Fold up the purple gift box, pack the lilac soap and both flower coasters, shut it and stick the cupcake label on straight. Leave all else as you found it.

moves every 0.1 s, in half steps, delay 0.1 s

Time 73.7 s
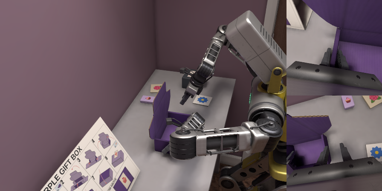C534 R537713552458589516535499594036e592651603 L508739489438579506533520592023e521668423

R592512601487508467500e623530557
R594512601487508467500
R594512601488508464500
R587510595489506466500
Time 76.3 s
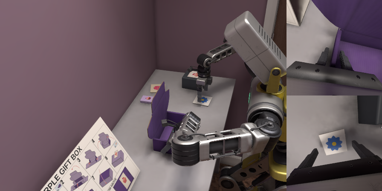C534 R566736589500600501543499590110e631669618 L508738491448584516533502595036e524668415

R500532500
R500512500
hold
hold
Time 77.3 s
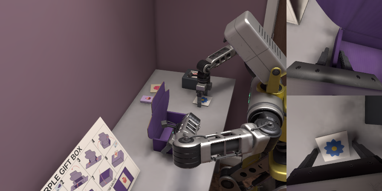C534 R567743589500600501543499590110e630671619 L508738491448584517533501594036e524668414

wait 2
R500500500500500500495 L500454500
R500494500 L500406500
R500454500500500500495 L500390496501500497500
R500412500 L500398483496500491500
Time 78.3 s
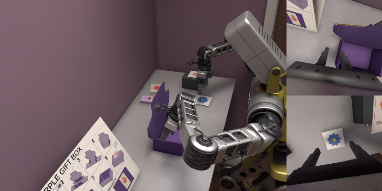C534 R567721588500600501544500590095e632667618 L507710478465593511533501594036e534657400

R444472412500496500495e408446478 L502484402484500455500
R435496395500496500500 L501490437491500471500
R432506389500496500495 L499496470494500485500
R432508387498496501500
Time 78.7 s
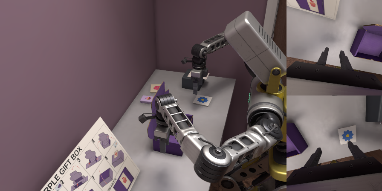C534 R555713570501600501541499591085e612655613 L508706457498600501533500594036e539658392

R432508387498496501495e387478433 L499502498
R431508385498496501500e393482420
R429508386498494501500e401490412
R430508388
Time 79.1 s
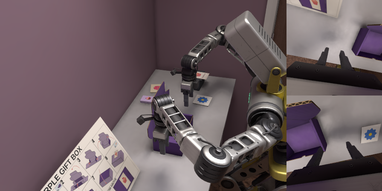C534 R540714545501600501538499592075e587650599 L508706456500600500534500594036e539658392

R430508388499496503500
R434508393501494502500
R449506419501496502497
R467504449
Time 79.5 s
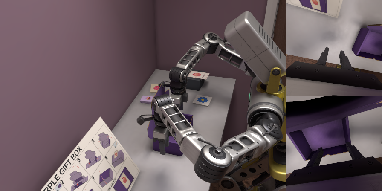C534 R525716521501600501535499594075e569651577 L508706456500600500534500594036e539658392

R483502479
R494502496498500501500
R498502501
hold
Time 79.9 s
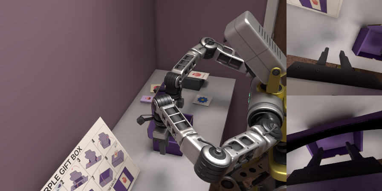C534 R521716514501600501534499594072e565653570 L508706456500600500534500594036e539658392

R500500500
hold
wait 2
R530500544500502500538e525488546
R561500590e554482593
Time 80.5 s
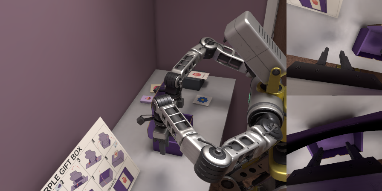C534 R521716514501600500534500594072e565653570 L508706456500600500533500594036e539658392

R572498607500504500500e570486606
R572498605500504500500e578494598
R571498603500504500500e586502593
R573498602499504498500e594506585
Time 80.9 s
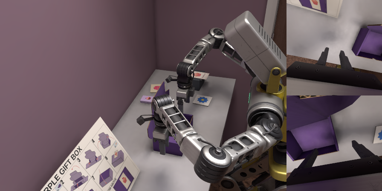C534 R537716538500600500537500593110e579650591 L508706456500600500533500594036e539658392

R573498604501504497500
R572500605502504499500
R572500605502504499500
R572498605501504497500
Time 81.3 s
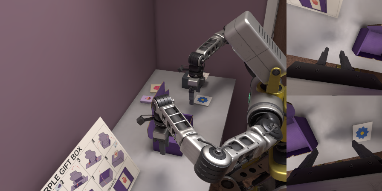C534 R553716561500600500540500592110e602653609 L508706456500600500533500594036e539658392

R572498605501504497500
R569500599502504499500e620546526
R554500576500504500500e592532511
R534498547e553522503
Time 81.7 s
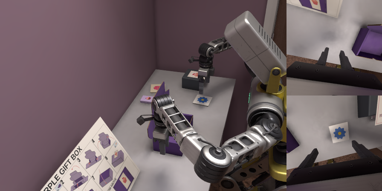C534 R568715582500600500543500590110e628663617 L508706456500600500533500594036e539659392

R514500525
hold
R501500502
hold
hold
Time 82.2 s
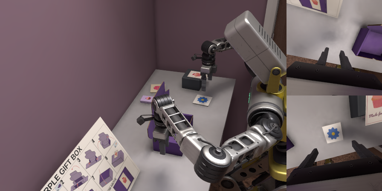C534 R571715586500600500543500590110e636666618 L508706456500600500533500594036e539658392

hold
hold
R500498500
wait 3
R489542504
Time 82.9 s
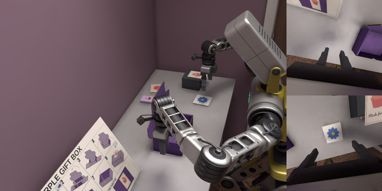C534 R571715587500600500543500590110e636666618 L508706456500600500533500594036e539658392

R480586508
R480600510
R484592508
R491576506
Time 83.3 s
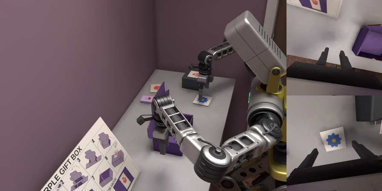C534 R568732588501600500543500590110e633669618 L508706456500600500533500594036e539658392

R497558503
R500530500
R500508500
hold
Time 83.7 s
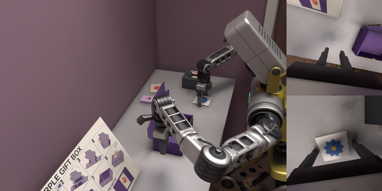C534 R567743589501600500543500590110e630672619 L508706456500600500533500594036e539658392

hold
R500500500500500500495
R500502500
R500502500500500500495
hold
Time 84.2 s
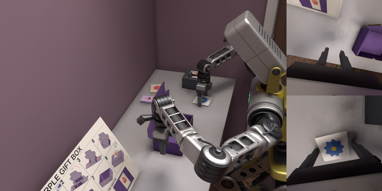C534 R567743589500600500543500590100e630672619 L508706456500600500533500594036e539658392

R500500500500500500495
hold
R500500500500500500495
hold
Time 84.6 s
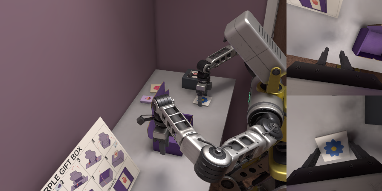C534 R567743589500600500543500590090e630672619 L508706456500600500533500594036e539658392

R500492500502500499495
R500452500e504484499
R497408499500500500500e512472497
R500390500
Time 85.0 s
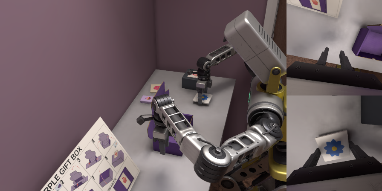C534 R567739589501600501543499590090e631670619 L508706456500600500533500594036e539658392

R498392494
R481412469
R461440438500498500500
R443472411500496500500e406448479
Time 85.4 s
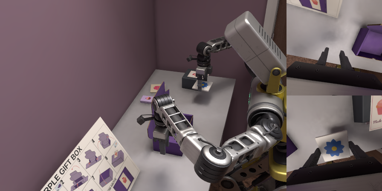C534 R564715584500600500543499590090e629664618 L508706456500600500533500594036e539659392

R434496393500496500500e385450466
R432506387500496500500e380458453
R429508386498496501500e382470441
R429508386498496501500e387480433
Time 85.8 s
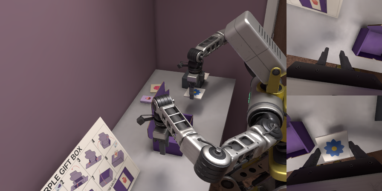C534 R550713561501600501540498592090e605653610 L508706456500600500533500594036e539658392

R429508386498496501500e394486422
R429508386499496503500e402492414
R429506386499496503500e409500407
R429506386498496501500e419506399
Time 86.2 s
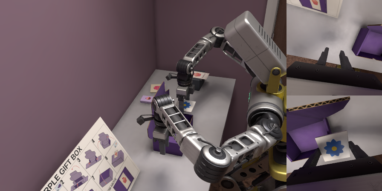C534 R534715536501600501537499593090e582649593 L508705456500600500533500594036e539658392

R431506392498496501500e432512398
R448506417499496503500
R468504450
R483502479
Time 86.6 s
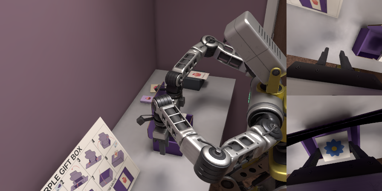C534 R522716515501600501535499594090e567651572 L508706456500600500533500594036e539658392

hold
hold
hold
hold
R498538501
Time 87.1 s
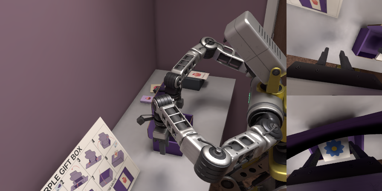C534 R520716514500600500535500594090e565652569 L508706456500600500533500594036e539658392

R498578501
R498594501500498500500
R498586501500498500500
R500572500
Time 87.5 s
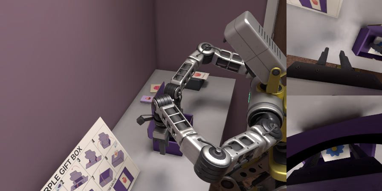C534 R520732514501600500534500594090e563659569 L508706456500600500533500594036e539659392

R500552500e493520492
R500526500
hold
hold
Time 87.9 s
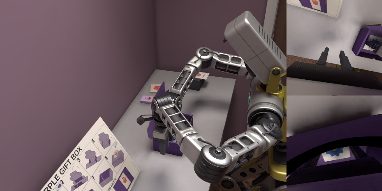C534 R520742514501600500534500594090e561665568 L508706456500600500533500594036e539658392

hold
R500500500500500500520
hold
hold
hold
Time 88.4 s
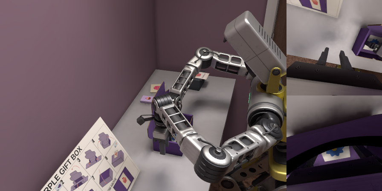C534 R520742514500600500534500594110e561665568 L508706456500600500533500594036e539658392

R500474500
R500428500
R501396502
R501388502
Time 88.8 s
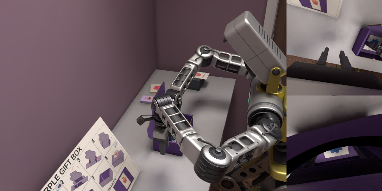C534 R520738514501600500534500594110e562661569 L508706456500600500533500594036e539658392

R511404522502506499500
R527432556503514501500
R542464589505522502500e553464574 L501500502
R552488611506528504500e567472588
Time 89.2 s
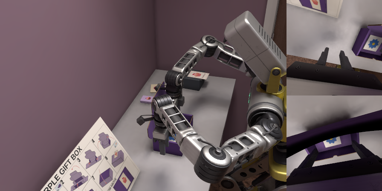C534 R523714520500600501539499592110e568651575 L508706456500600500533500594036e539658392

R554502621506532504500e575486591
R549506625508534503500e579496587
R534506629508536503500e574504572
R509506632510540503500e563508557
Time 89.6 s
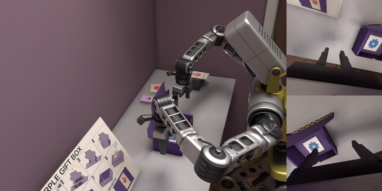C534 R534713545497600506559497581110e584647594 L508706456500600500533500594036e539658392

R481506632510544504500e542510535
R456504627511546506500
R441502622511546506500
R436502620511546506500
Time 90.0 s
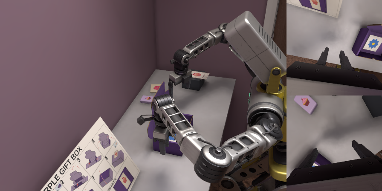C534 R533714571496599513579495561110e594649603 L508706456500600500533500594036e539658392

R432502617511546506500
R430500618511546506500
R436500609511544506500
R443502596509538505500
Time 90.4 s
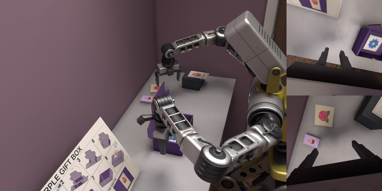C534 R519714597498598521596495529110e588653601 L508706456500600500533500594036e539658392

R448502587509532505500
R457500571509526505500
R466500550506520504500
R479500528503512503500
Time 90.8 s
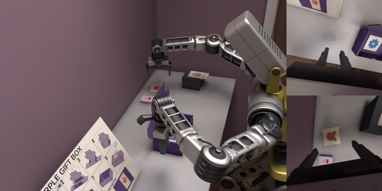C534 R507714620502596527600498498110e577660593 L508706456500600500533500594036e539658392

hold
hold
R497500499
hold
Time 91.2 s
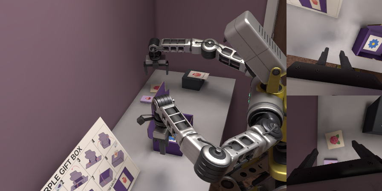C534 R504714623503596528600499493110e572663588 L508706456500600500533500594036e539658392

R498502501
R500532506
R501574514
R502598521
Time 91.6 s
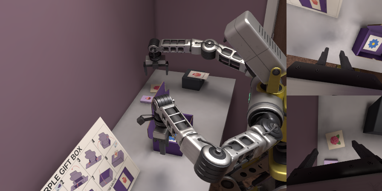C534 R504715624502596528600500493110e572664588 L508706456500600500533500594036e539658392

R502598521
R501582513
R500564504
R500538500
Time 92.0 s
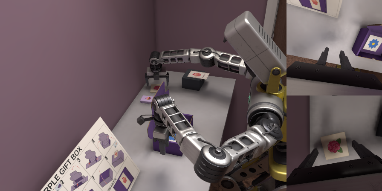C534 R504737628503596528600499493110e571675588 L508706456500600500533500594036e539658392

R500516500
R500502500
hold
R500500500500502500495
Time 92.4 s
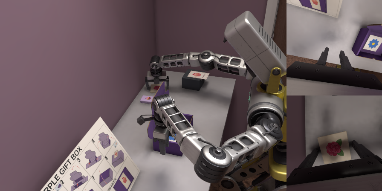C534 R504742628502596528600500493110e570678588 L508706456500600500533500594036e539658392

hold
R500500500500500500495
hold
R500500500500500500495
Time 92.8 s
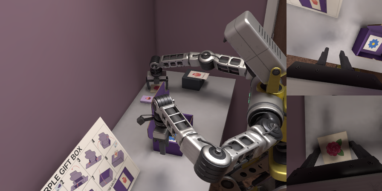C534 R504742628502596528600500492100e570678588 L508706456500600500533500594036e539658392

hold
R500500500500500500495
hold
R500500500500500500495
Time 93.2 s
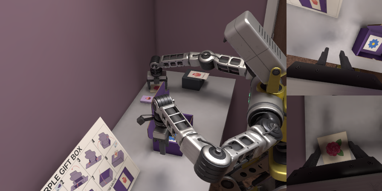C534 R505742628502596528600500492090e570678588 L508706456500600500533500594036e539658392

hold
hold
hold
R500456500
R500410500
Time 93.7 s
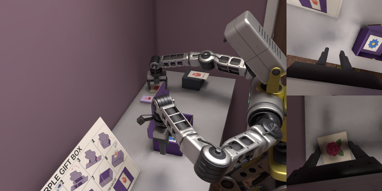C534 R505742628503596528600500492090e570678588 L508706456500600500533500594036e539658392

R500388500
R502396495
R509420479502496499500
R519444462502492499500e540438531
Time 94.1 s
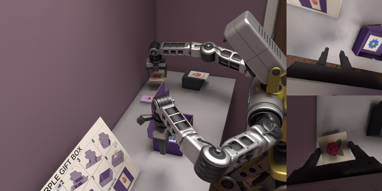C534 R505719627502596529600500493090e572667589 L508706456500600500533500594036e539658392

R528464446500488500500e546442535
R536486428497484499500
R544502416499482498500
R551506405500478500500
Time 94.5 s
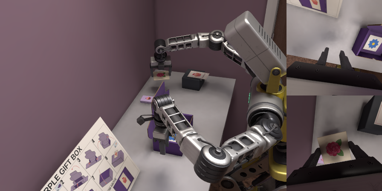C534 R511713613499596529600500503090e582655596 L508706456500600500533500594036e539658392

R558506396498472501500
R562506391497468499500
R564506391499464498500e532478511
R564506389499458498500e523478504
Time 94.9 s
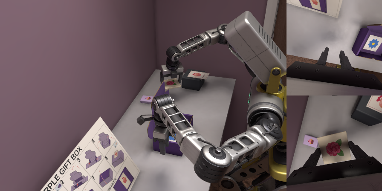C534 R524714591493596528597500525090e593650602 L508706456500600500533500594036e539658392

R561504388499452498500
R548502382499446498500
R531500376499442498500
R503500372498442501500
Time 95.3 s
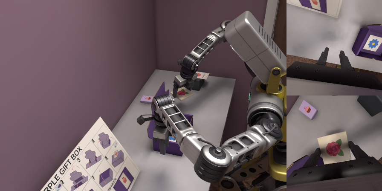C534 R536715566483596524581499559090e596646602 L508706456500600500533500594036e539658392

R482502372498446501500e436488441
R463502373499454498500e426490428
R451500377499460498500e425498420
R444502380498466501500e430506416
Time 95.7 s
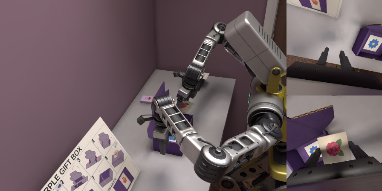C534 R531715538476596516553499585090e583643590 L508706456500600500533500594036e539658392

R442502385499472503500e438512413
R453502409498478501500e455514430
R468500442498486501500
R485498472
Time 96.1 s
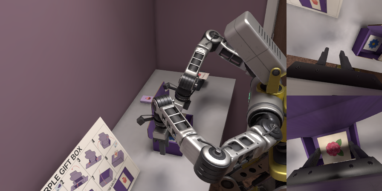C534 R521716518474596511537499593090e570645573 L508706456500600500533500594036e539659392

R494498491
R497500499500500500500
hold
R500502500
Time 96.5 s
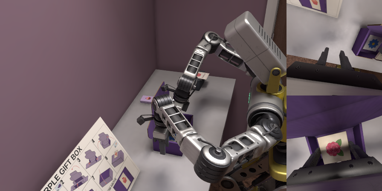C534 R519716514473596510534500594090e568646570 L508706456500600500533500594036e539659392

R503528501
R503564501
R502584499
R504584499
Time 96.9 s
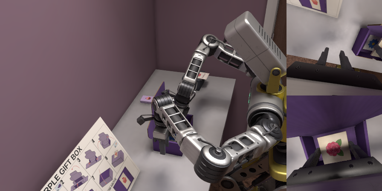C534 R519725514473596510534499594090e567649569 L508706456500600500533500594036e539659392

R504568499
R502550499
R500528500
hold
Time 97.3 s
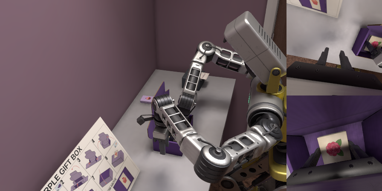C534 R520739514473596510534500594090e563657568 L508706456500600500533500594036e539659392

hold
R500502500500500500516
hold
hold
